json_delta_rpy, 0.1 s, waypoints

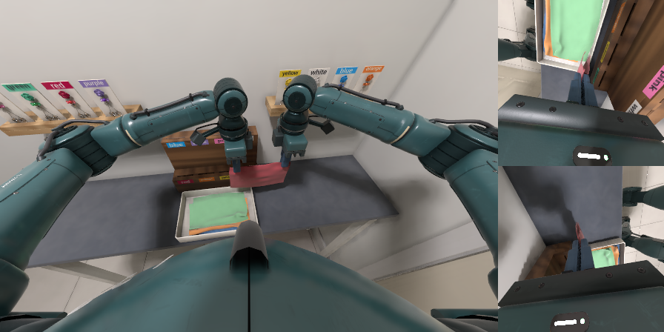R 457 -108 176, -1 0 -100, -99 -12 1, 3. L 434 37 179, 0 -1 -100, 99 15 0, 3. Base. Head 0 48. Camera 108 0 543, 67 0 -74, 0 -100 0

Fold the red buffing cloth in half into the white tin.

{"right": {"position": {"x": -3.0, "y": 25.8, "z": 0.1}, "rotation": {"roll": 0.2, "pitch": -0.1, "yaw": 0.8}, "grip": 0.00}, "left": {"position": {"x": -2.9, "y": 26.0, "z": -0.1}, "rotation": {"roll": 0.0, "pitch": 0.0, "yaw": 0.9}, "grip": 0.00}, "base": {"forward": 0.0, "left": -0.1, "turn_left": 0.0}, "head": {"pan": -0.1, "tilt": -0.1}}
